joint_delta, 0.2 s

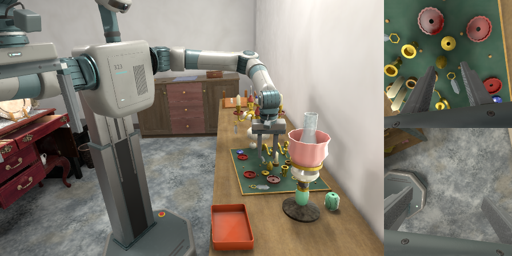R joints 106 76 -76 112 -74 116 -140, 454 -480 441, 0 0 -100, 0 -100 0, 128. L joints 83 38 -103 93 82 -80 -8, 619 262 90, -5 11 -99, -90 -43 -1, 47. Torso joints 789. Base. Camera 928 -609 594, -59 72 -37, 79 60 -9

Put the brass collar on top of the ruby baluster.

R500500500501501500500500 L473453497461483516484500 B500500500
